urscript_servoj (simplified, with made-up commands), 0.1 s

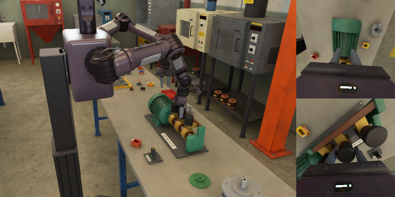R joints 102 -7 -138 67 -47 29 -159, 545 3 182, 0 0 -100, -51 -86 0, 56. L joints 110 36 -127 86 -66 18 48, 548 242 269, 1 0 -100, 100 -1 1, 34. Torso joints 856. Base. Camera -99 -1091 850, 34 84 -42, 93 -36 1
right: servoj([1.7729, -0.1282, -2.4084, 1.1627, -0.8143, 0.4980, -2.7793])
right: rq_move(124)
left: servoj([1.9265, 0.6270, -2.2225, 1.4980, -1.1461, 0.3117, 0.8392])
left: rq_move(177)
set_torso([0.856])
set_base([0.000, 0.000, 0.0000])

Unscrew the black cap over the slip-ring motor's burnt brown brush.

right: servoj([1.7658, -0.1232, -2.3962, 1.1574, -0.8287, 0.4921, -2.7392])
right: rq_move(110)
set_base([0.000, 0.000, -0.0004])
